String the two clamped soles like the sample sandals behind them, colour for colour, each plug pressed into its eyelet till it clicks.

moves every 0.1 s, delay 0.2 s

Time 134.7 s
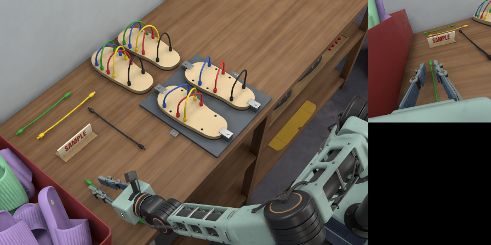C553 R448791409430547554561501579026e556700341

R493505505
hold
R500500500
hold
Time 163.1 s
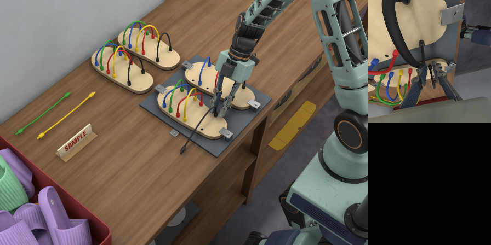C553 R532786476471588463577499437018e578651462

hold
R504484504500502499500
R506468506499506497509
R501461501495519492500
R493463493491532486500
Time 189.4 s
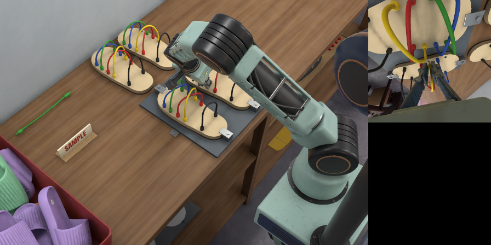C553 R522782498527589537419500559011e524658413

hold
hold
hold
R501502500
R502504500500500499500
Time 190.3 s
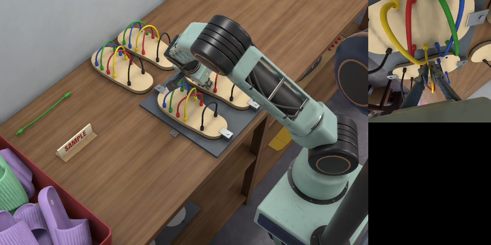C553 R523783498528589537419501559011e523659414

R500505499
R500506499
R500507499
R500508499
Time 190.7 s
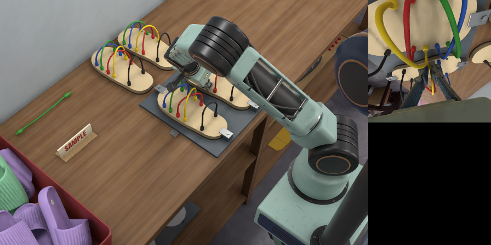C553 R523785499528589537419501559011e522660414

R500510499
R501511499
R501512499
R501514498
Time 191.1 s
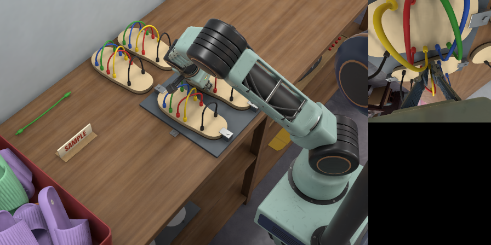C553 R523786498528588538419500559011e521661414

R501513498
R501513498
R501513498
R499501501499500500500
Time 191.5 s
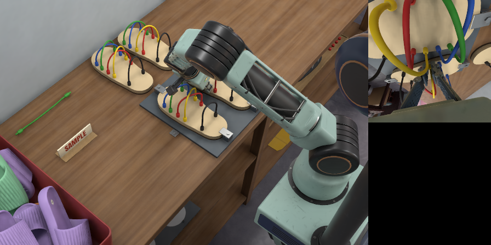C553 R523787498528588539419500559011e520662414

R500501500
hold
hold
hold
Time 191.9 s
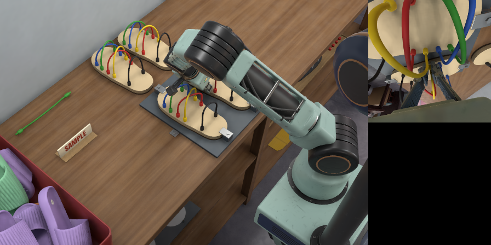C553 R523788498528588538419500559011e521662414

hold
hold
R500501499499500500510
R500501499499500500505
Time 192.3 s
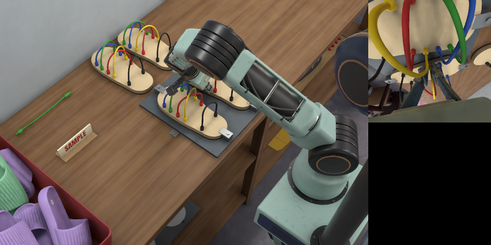C553 R523788498528588538419500559011e521662414

hold
hold
hold
hold
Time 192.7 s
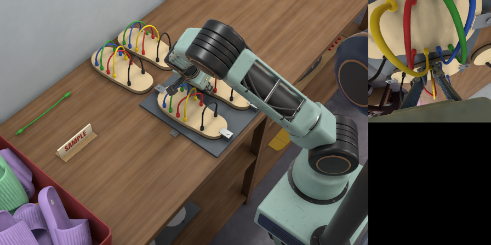C553 R523787498528588538419501559015e521662414

R495488493499499500500
R490475487498496499521
R493465490494484493500
R499463498489471487500
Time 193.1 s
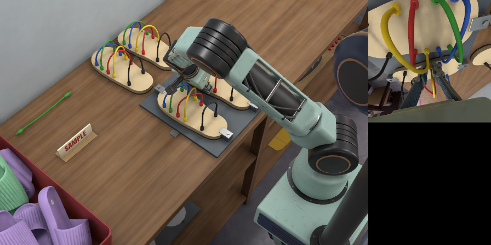C553 R521784496528589537418501558016e522660413

R506470507485463484500
R511478512484460483500
R514484514484459483500
R514487514485459484500
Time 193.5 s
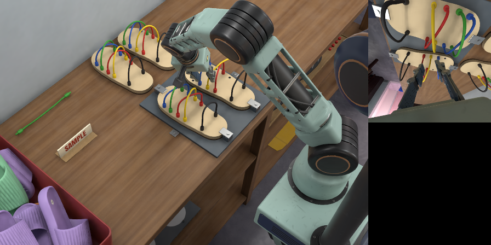C553 R522770496528589535404524515037e533650413

R514488515485458484500
R515488516484458484500
R515489516484458484500
R515490516485459485500
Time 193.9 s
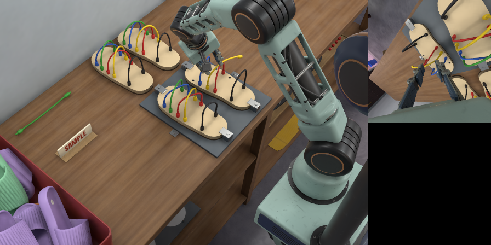C553 R528764503528590533424542451037e543645421

R515490516485458485500
R516491516484458485500
R517493517484458485500
R517496518485458486500
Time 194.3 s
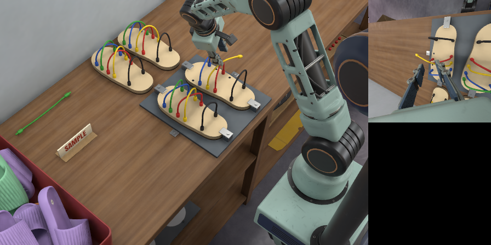C553 R534759510529591530479537410037e551643429

R517502518485458487500
R518507519485459487500
R518515519488467490500
R516522517491475492500
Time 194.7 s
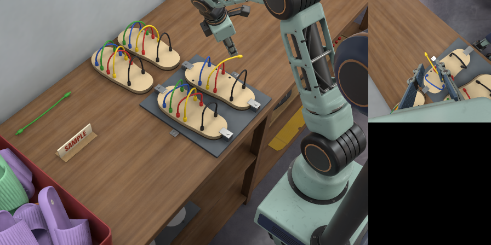C553 R542758518529591528543514411037e558643436

R511522511495486496500
R506518506
R503509502500499500500
hold
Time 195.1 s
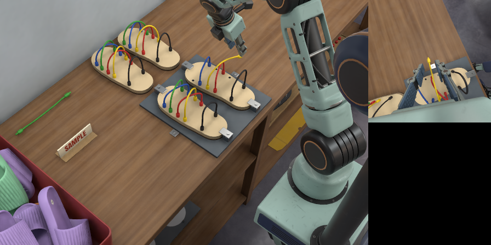C553 R548767524529592527569500427037e560647444

R499500500
hold
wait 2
R502511504505499495489
R504521507509498492500
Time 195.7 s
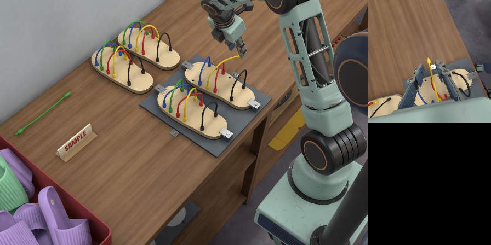C553 R548768524529592527569500427037e560648445

R505523507507499493500
R507517507
R505510505
hold
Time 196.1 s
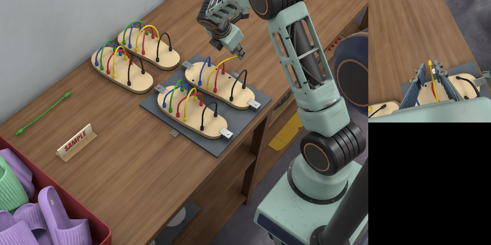C553 R549775526536587535570500428026e552652446

R500500500
R500500500500499500475
R500500500
hold
